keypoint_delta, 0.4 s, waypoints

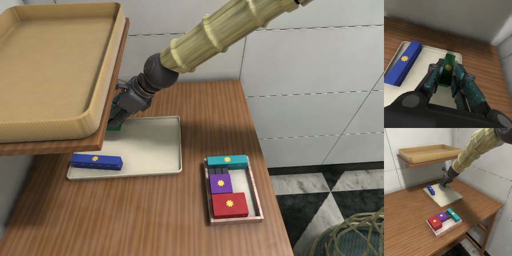R -244 525 519, -72 70 2, 3 0 100, 26. Camera 615, -1 75 67, 100 1 0

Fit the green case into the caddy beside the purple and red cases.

R547476499514500468496501451
